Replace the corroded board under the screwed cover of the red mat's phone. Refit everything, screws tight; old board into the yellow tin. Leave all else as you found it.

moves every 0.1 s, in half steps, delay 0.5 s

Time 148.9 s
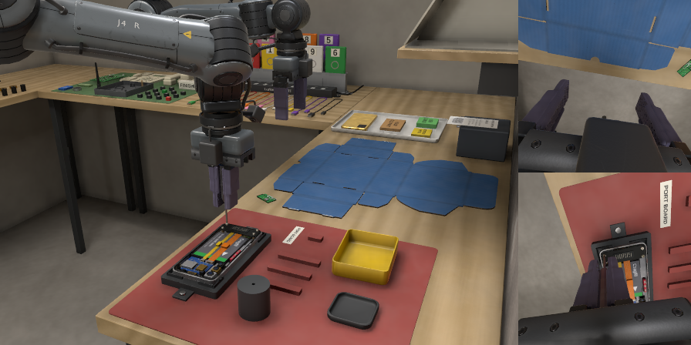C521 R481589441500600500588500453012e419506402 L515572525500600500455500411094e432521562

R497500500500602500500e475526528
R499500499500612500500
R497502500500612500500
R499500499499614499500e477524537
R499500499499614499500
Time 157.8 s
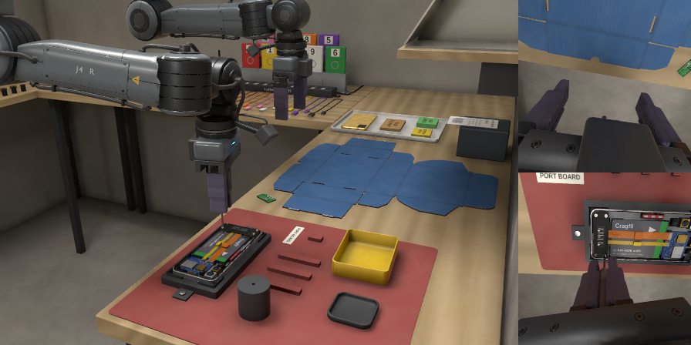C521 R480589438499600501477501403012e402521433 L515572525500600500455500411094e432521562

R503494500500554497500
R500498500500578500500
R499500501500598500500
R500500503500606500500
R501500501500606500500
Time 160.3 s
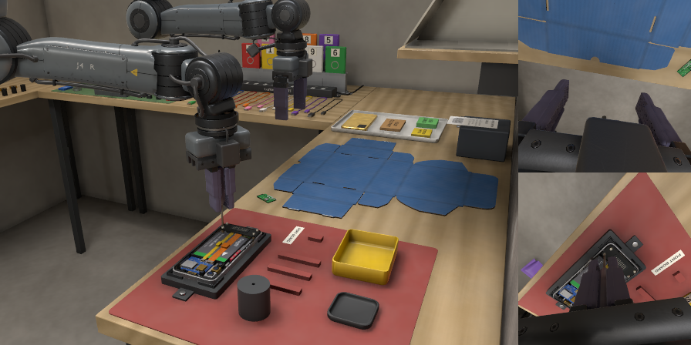C521 R480588437500600500587500549012e393523447 L515572525500600500455500411094e432521562

R499500499500608500500e507498507
R497500500500606500500e499500501
R499500501500606500500e499502499
R500500500500604500500e500500500
R500500500500588500500e501500501
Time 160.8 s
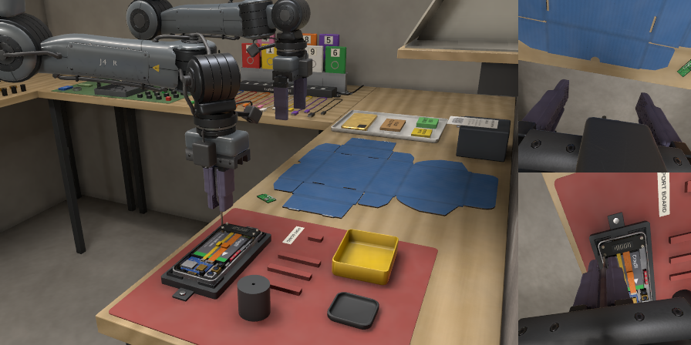C521 R480588438500600500581500441012e400522451 L515572525500600500455500411094e432521562

R500500500500564500500e501500501
R500500500500536500500
R500500500
hold
hold
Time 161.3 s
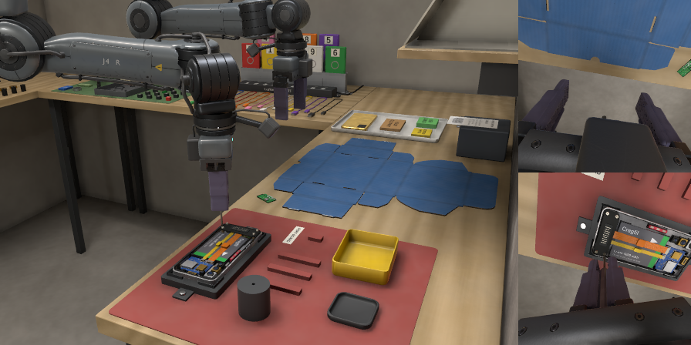C521 R479588438500600500502500400012e401522452 L515572525500600500455500411094e432521562

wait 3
R500502500
R501504501
R501504501
R500504500
R500504500
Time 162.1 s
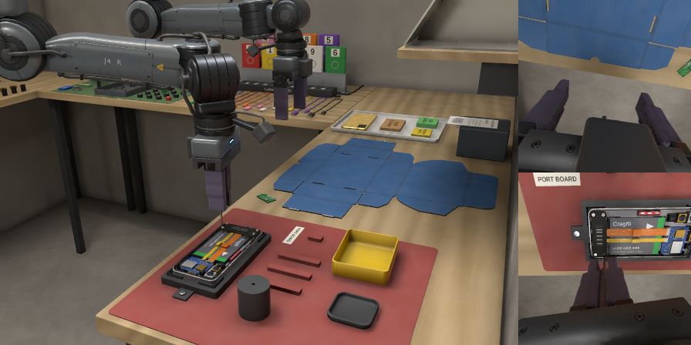C521 R479588438500600500472500404012e402522452 L515572525500600500455500411094e432521562

hold
hold
R500502500500474500500
R500504500500446500500
R500504500499420499500
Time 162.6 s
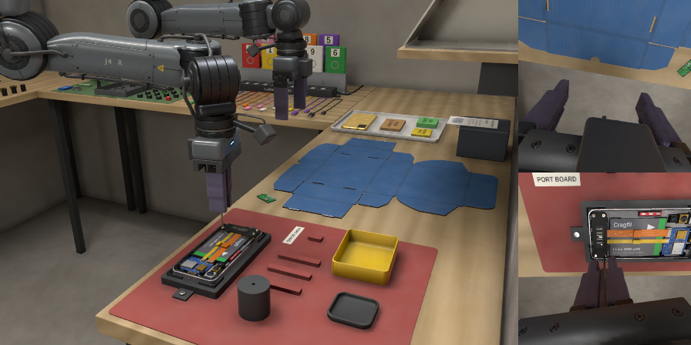C521 R480589438500600500472500404012e402522454 L515572525500600500455500411094e432521562

R500504500499400499500
R501504499500392500500
R501504499499390501500
R501504499499390501500
R501504499500390500500
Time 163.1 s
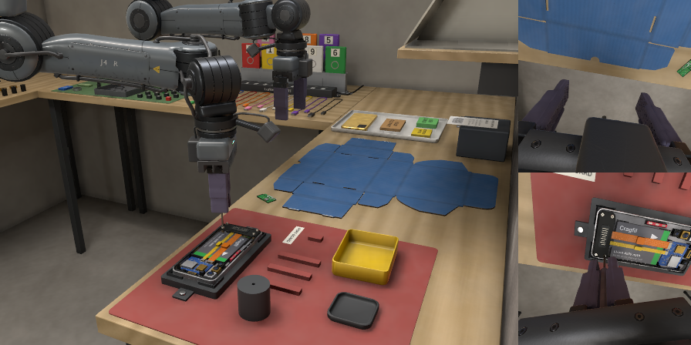C521 R480589438500600500499500400012e400522452 L515572525500600500455500411094e432521562

R500504500500388500500
R500504500499388499500
R500504500500390500500
R500504500500390500500
R500504500500390500500
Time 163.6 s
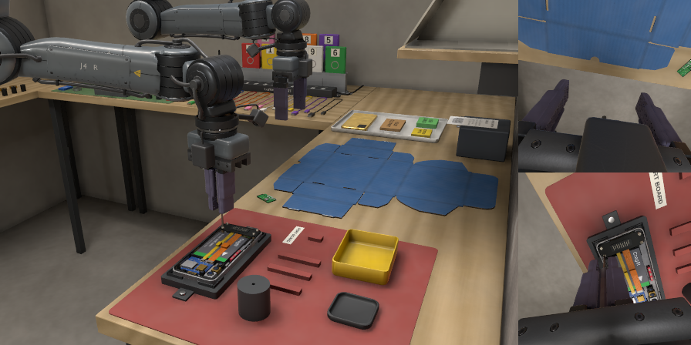C521 R480589438499600500585501447012e394522447 L515572525500600500455500411094e432521562

R500504500500390500500
R500504500500390500500
R500504500500388500500
R500504500500388500500
R500504500497390500500
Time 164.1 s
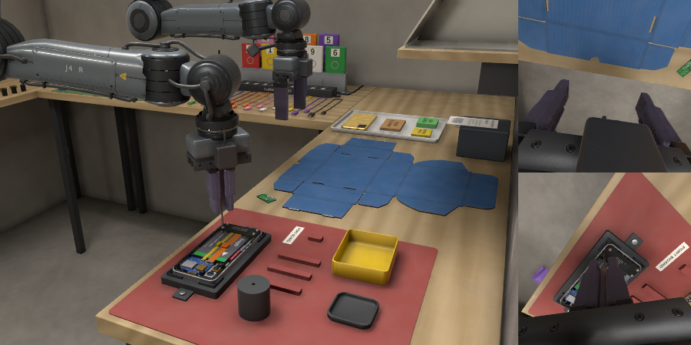C521 R480589438500600500592500538012e391523445 L515572525500600500455500411094e432521562

R500504500497390500500e517500477
R500504500500390500500
R500504500500390500500
R500504500500388500500
R500504500500390500500
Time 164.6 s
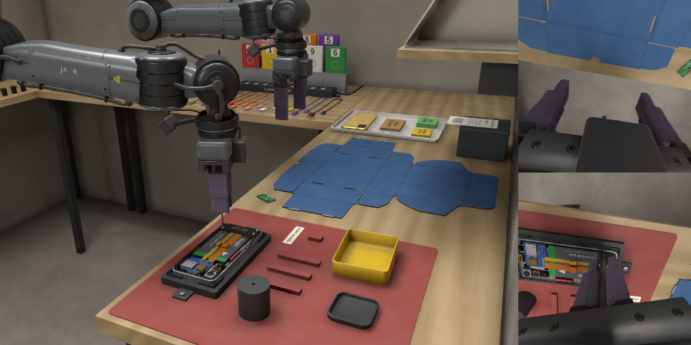C521 R480589438500600500503500600012e391523444 L515572525500600500455500411094e432521562

R500504500499390499500
R500504500499390499500
R499504499500390500500e517492463
R499504499500388500500e506496480
R499504499500390500500e499498487
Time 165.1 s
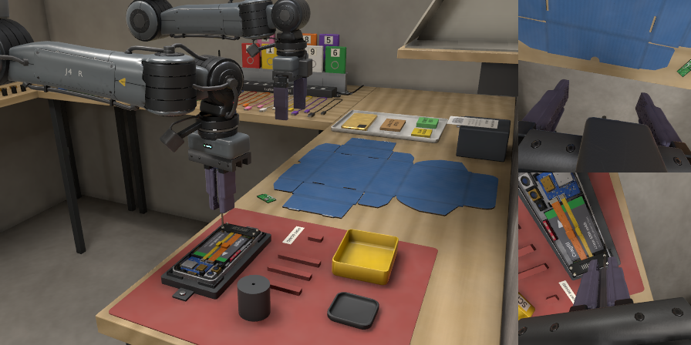C521 R480589438500600500420500560012e396522440 L515572525500600500455500411094e432521562

R499504499500390500500e499500490
R499504499500392500500e497500492
R499504499500410500500e494500494
R500504500499434499500e493500493
R500504500500464500500
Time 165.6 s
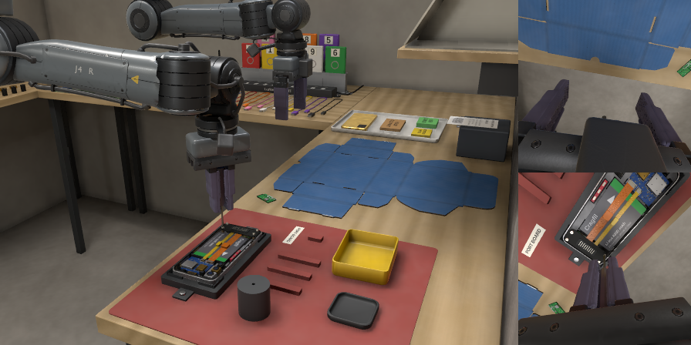C521 R480589438500600500412500452012e401521433 L515572525500600500455500411094e432521562

R500504500500488500500
hold
hold
R500500500500506500500
R500496500500516500500
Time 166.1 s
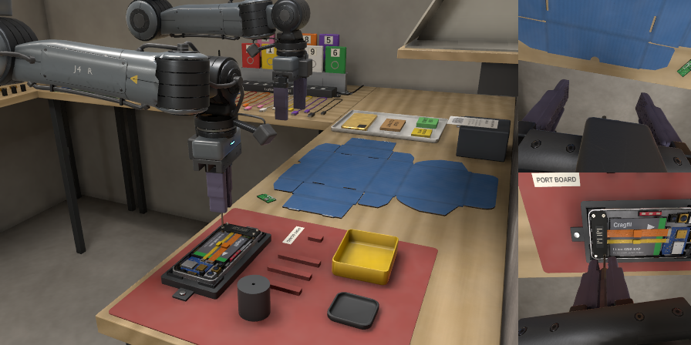C521 R480589438500600500471500404012e401521433 L515572525500600500455500411094e432521562

R500494500501534499500
R500496500501554499500
R500498500499578499500
R501500501497598500500
R501500501500606500500
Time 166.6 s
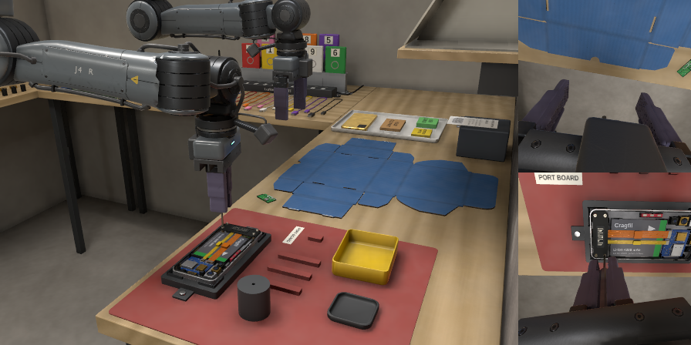C521 R480589438500600500473500404012e401522434 L515572525500600500455500411094e432521562

R501500501500606500500
R500500500499606499500
R500500500499606499500
R500500497500608500500
R501500499500608500500
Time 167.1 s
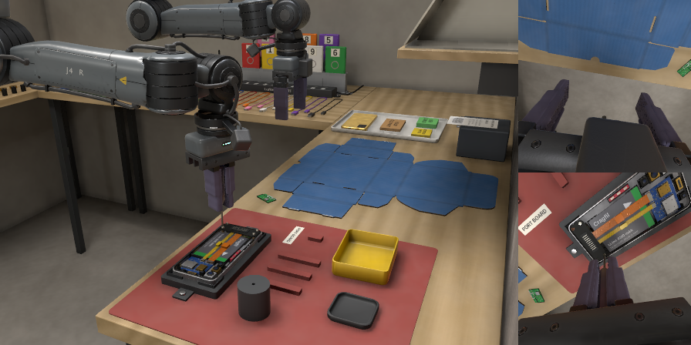C521 R480589438500600500417500444012e397522439 L515572525500600500455500411094e432521562

R500500500500606500500
R499500499500606500500
R501500499499606499500
R501500499497608500500
R499500499500606500500
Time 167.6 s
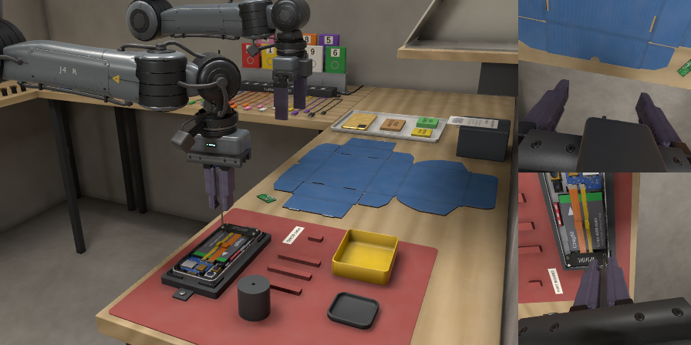C521 R480588438500600500410500544012e392523443 L515572525500600500455500411094e432521562

R500500500500606500500
R500500500500608500500
R500498497500608500500
R499500499500606500500
R500500500500606500500
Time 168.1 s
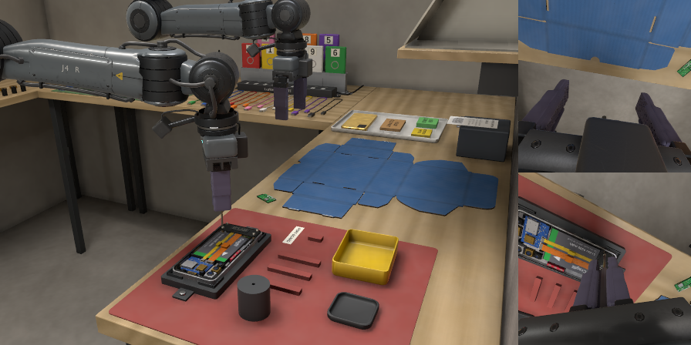C521 R480589438500600500492500600012e390523444 L515572525500600500455500411094e432521562

R500500500499608499500
R499500501497608500500e524498510
R497500500499606501500
R500498500500606500500
R499500499500608500500
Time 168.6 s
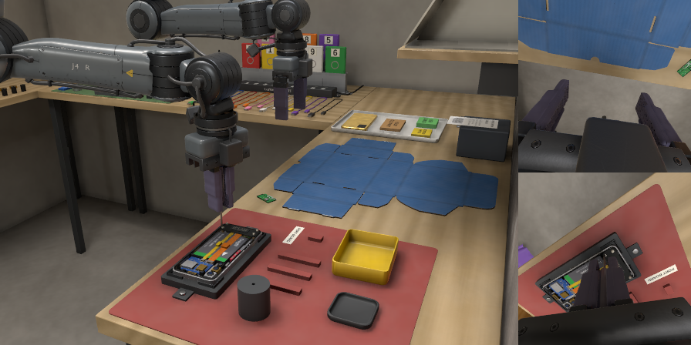C521 R480589438500600500581500558012e392523446 L515572525500600500455500411094e432521562

R497500500500608500500e524498518
R499500501500606500500e514500508
R500500500500606500500e504500501
R500500500500608500500e500500497
R499500501500604500500e499500499
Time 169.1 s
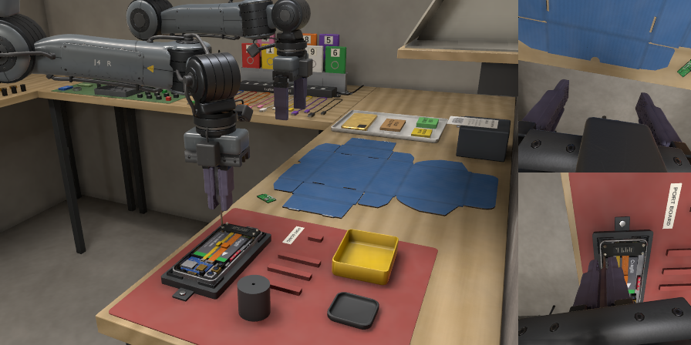C521 R479588438500600500595500469012e398522450 L515572525500600500455500411094e432520562

R499502501500586500500e497500497
R499500501500564500500e496500496
R500500500500536500500
R500500500500512500500
hold
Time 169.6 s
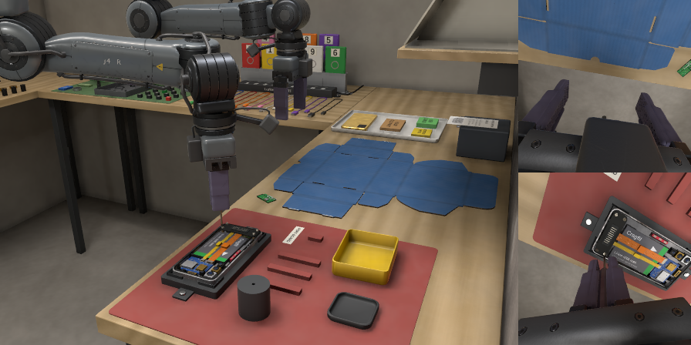C521 R479588438500600500512500401012e401522452 L515572525500600500455500411094e432521562

hold
hold
hold
hold
R503502500
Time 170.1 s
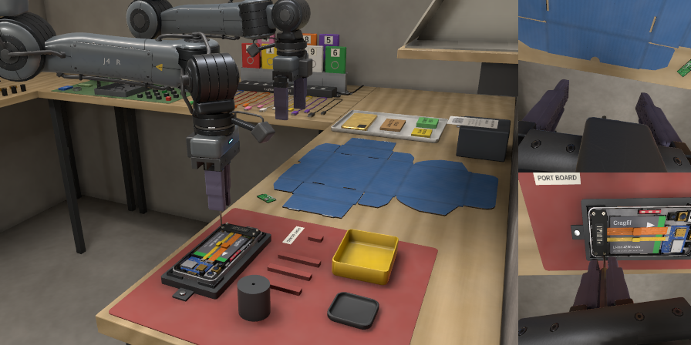C521 R479588438500600500471500404012e401522452 L515572525500600500455500411094e432521562

R504502499
R503504500
R500506500
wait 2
R500502500500474500500
R500504500500446500500
R500504500500420500500
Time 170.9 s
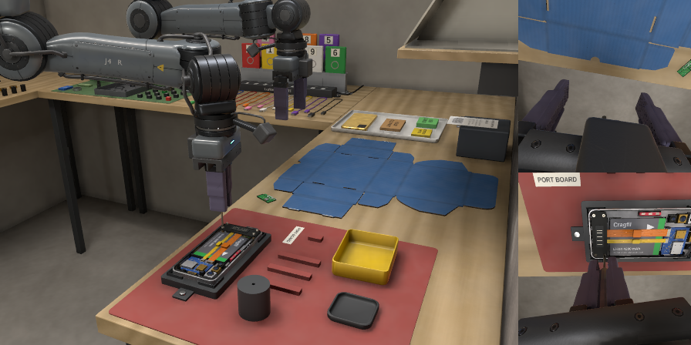C521 R480589438500600500472500404012e402522453 L515572525500600500455500411094e432521562

R500504500500400500500
R501504499500392500500
R501504499500390500500
R501504499499390499500
R501504499499390499500
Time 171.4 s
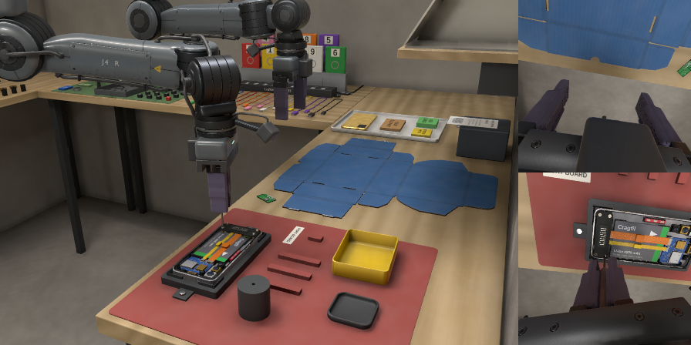C521 R480589438500600500491500400012e400522452 L515572525500600500455500411094e432521562

R501504499499388499500
R501504499500388500500
R501504499500390500500
R501504501500390500500
R501504501499390499500
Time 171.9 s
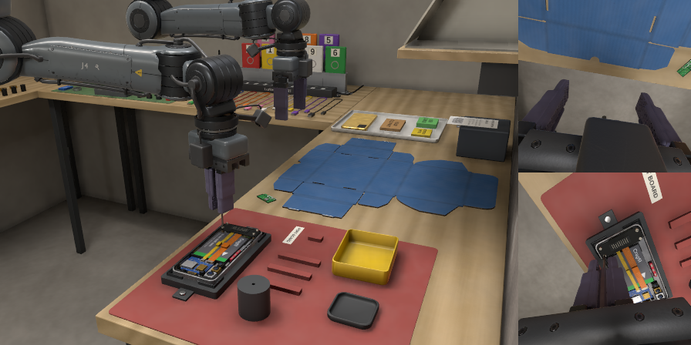C521 R480589438500600500579500439012e394522448 L515572525500600500455500411094e432521562

R501504501499388499500
R501504501500388500500
R501504501500390500500
R501504501500390500500
R501504501499390499500
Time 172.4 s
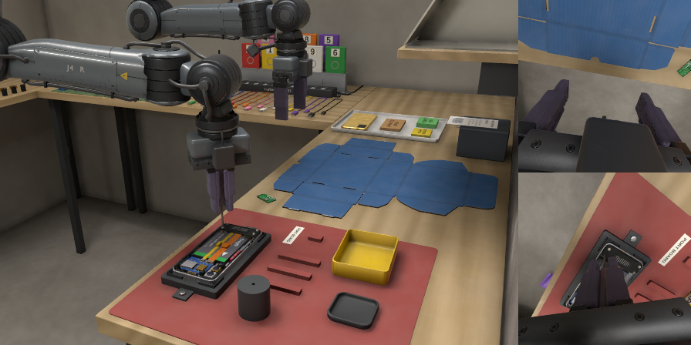C521 R480589437500600501593500538012e391523446 L515572525500600500455500411094e432521562

R500504500499390499500e516500479
R500504500500390500500
R500504500500388500500
R500504500500388500500
R500504500500390500500
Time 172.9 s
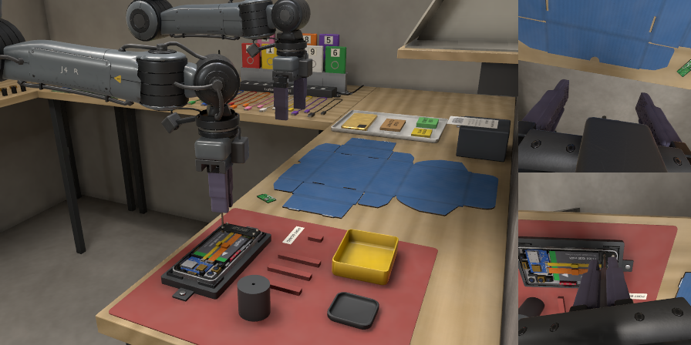C521 R480589438499600500513500599012e392523444 L515572525500600500455500411094e432521562

R500504500499390499500
R500504500499388499500
R500504500500390500500e514492466
R500504500500390500500e503496483
R499504499500390500500e499498487
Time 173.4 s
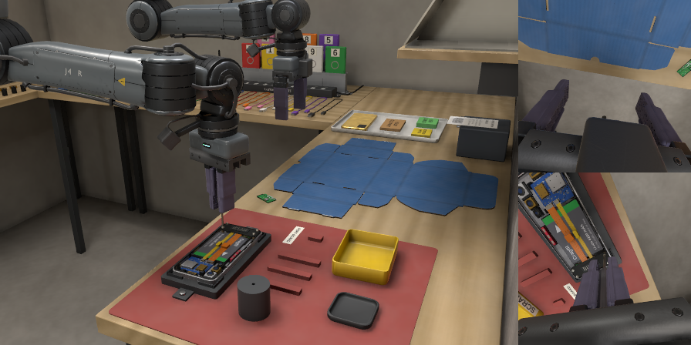C521 R480589438500600500420500560012e397522440 L515572525500600500455500411094e432521562

R499504499501390499500e497500492
R499504499501392499500e496500490
R500504500500410500500e494500492
R500504500499434499500e494498494
R500504500500464500500
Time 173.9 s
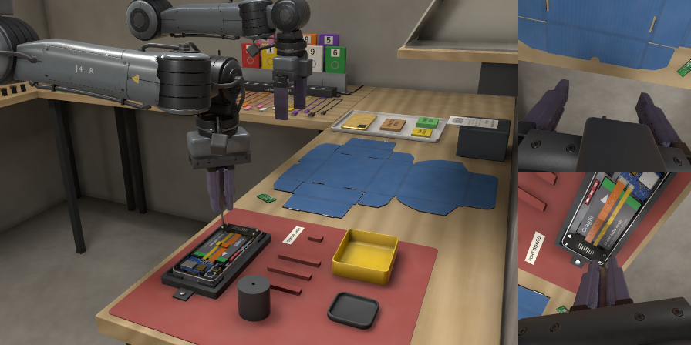C521 R480589438500600500408499462012e402521433 L515572525500600500455500411094e432520562

hold
hold
R500504500499498499500
hold
hold
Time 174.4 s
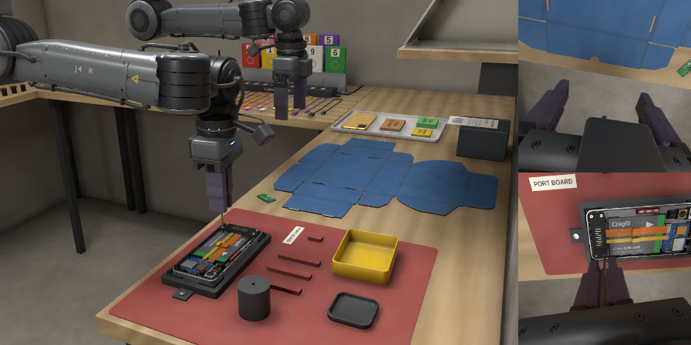C521 R480589438500600500471500404012e401521433 L515572525500600500455500411094e432521562

R500500500501508499500
R500496500501518499500
R500494500500534500500
R501496501500554500500
R501498501499578499500
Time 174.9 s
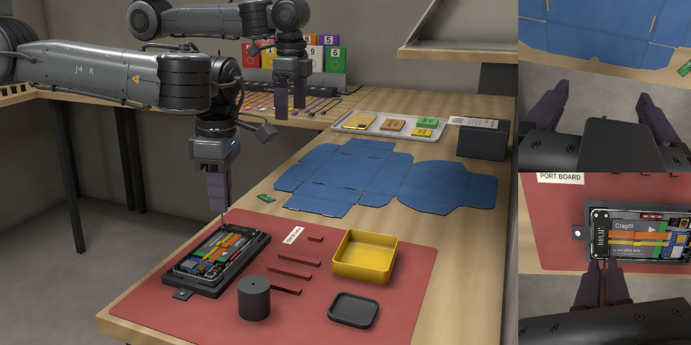C521 R480589438500600500477499403012e402521433 L515572525500600500455500411094e432521562

R500500500497598500500
R500500500500606500500
R501500501500606500500
R500500500499606499500
R500500500499606499500
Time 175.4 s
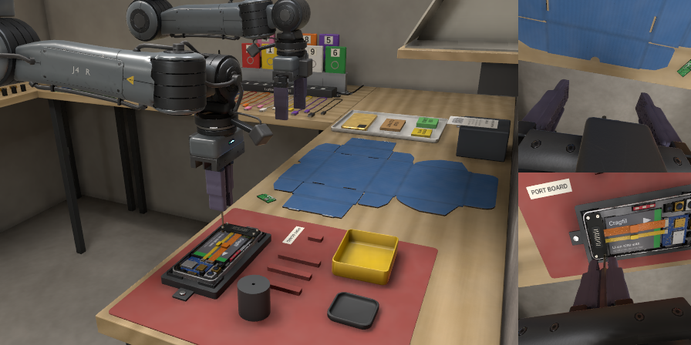C521 R480588438500600500452500412012e400522437 L515572525500600500455500411094e432521562

R499500499500608500500
R501500499500608500500
R501500499499606499500
R499500499499606499500
R500500500500606500500
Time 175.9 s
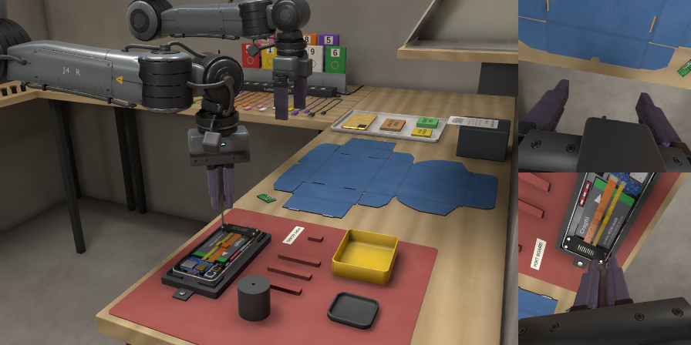C521 R480588438500600500400500493012e394523442 L515572525500600500455500411094e432521562

R501500499500606500500
R501500499500606500500
R499500499500608500500
R499500499500608500500
R499500499500606500500
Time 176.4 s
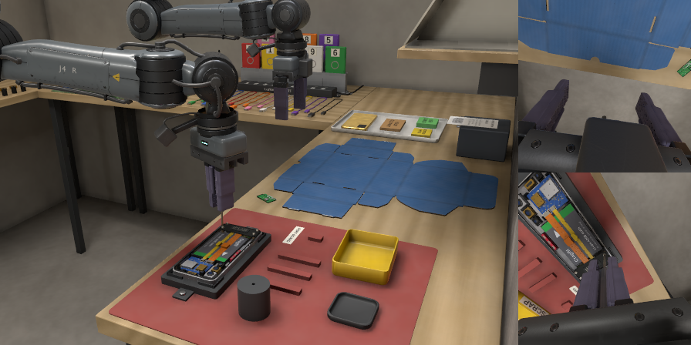C521 R480588438500600500443500582012e390523444 L515572525500600500455500411094e432521562

R500500500500606500500
R500500500499606501500
R500498500499608501500
R499498499499608499500e523498511
R497500500499608499500
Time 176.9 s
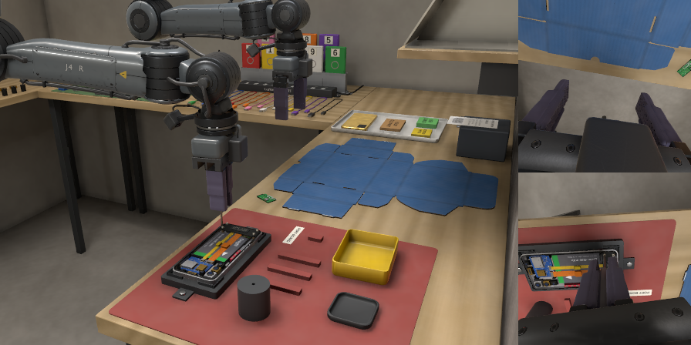C521 R480588438500600500542500591012e391523446 L515572525500600500455500411094e432521562

R499500501500606500500
R500500500500606500500
R499500501500606500500e525498517
R499502501499608501500e514500506
R500500500499608501500e504500499
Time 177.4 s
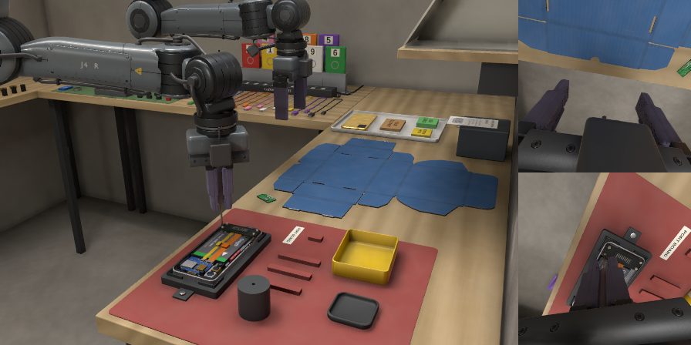C521 R480588437500600500598500520012e395522448 L515572525500600500455500411094e432521562

R499500499500608500500e499500499
R499500501500604500500e497502500
R499500501500586500500e497502500
R500500500500564500500e496500499
R500500500500536500500
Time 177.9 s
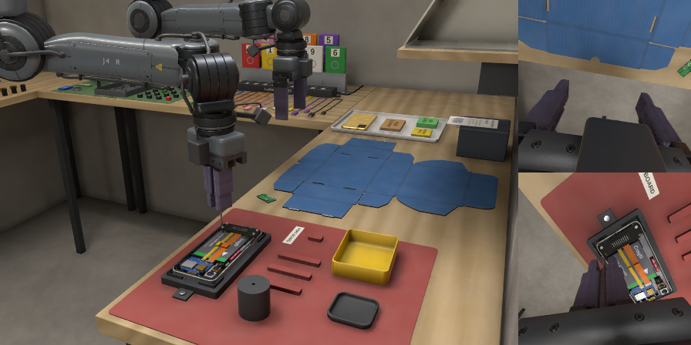C521 R479588438500600500559500419012e401522452 L515572525500600500455500411094e432521562

hold
hold
hold
hold
hold
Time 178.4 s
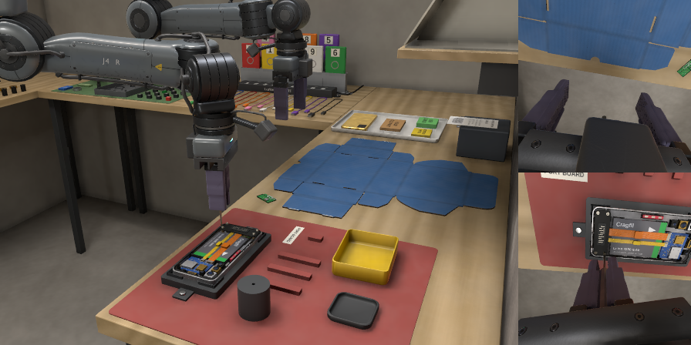C521 R479588438500600500476500403012e401522451 L515572525500600500455500411094e432520562

hold
R503502500
hold
R503504500
R501506499
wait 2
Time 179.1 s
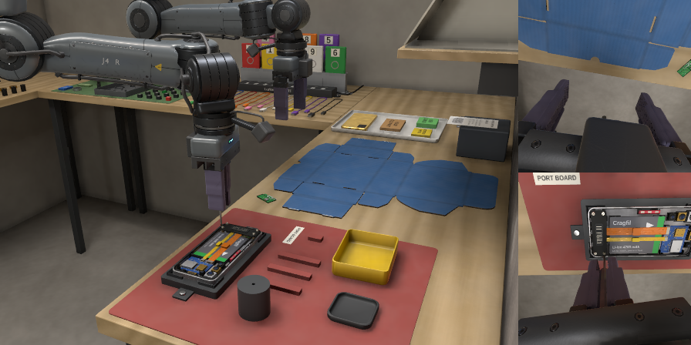C521 R479588438500600500472500404012e401522452 L515572525500600500455500411094e432520562

R500502500500476500500
R500504500500446500500
R499504499500420500500
R499504499500400500500
R500504500500392500500
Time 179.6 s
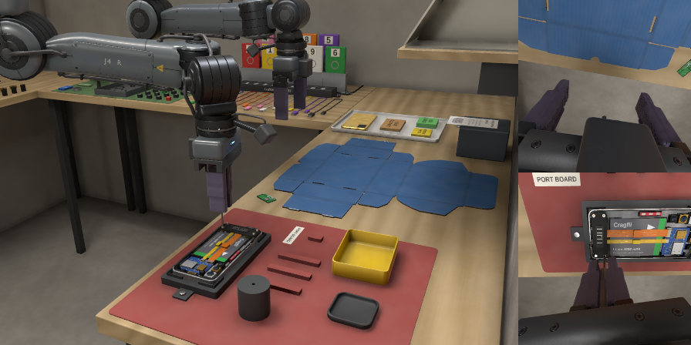C521 R480589438500600500472500404012e402521453 L515572525500600500455500411094e432520562

R500504500500390500500
R500504500500390500500
R501504499500390500500
R501504499500390500500
R500504500499390499500
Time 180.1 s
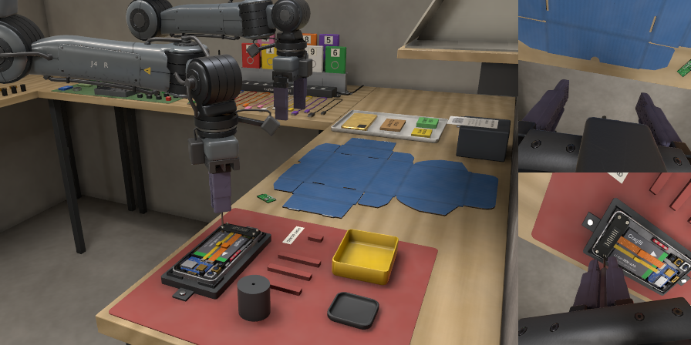C521 R480589438500600500528500404012e397522449 L515572525500600500455500411094e432520562

R500504500499390499500
R500504500500390500500
R503504500500390500500
R501504501500390500500
R501504501500390500500
